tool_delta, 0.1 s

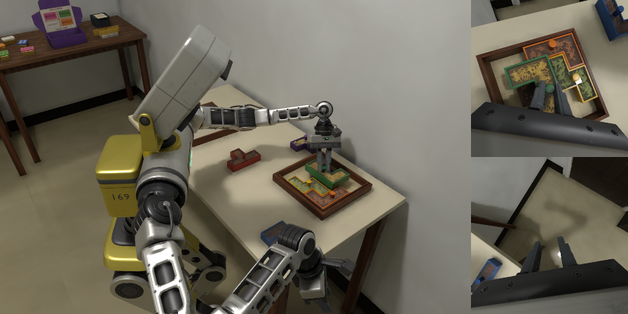R 204 770 457, 41 91 -6, -16 0 -99, 33. L 316 831 1012, 2 87 -49, -100 -1 -5, 18. Base. Camera 917, 0 61 79, 100 1 0

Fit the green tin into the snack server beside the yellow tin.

R500500500 L497500505500500500482 B500500500
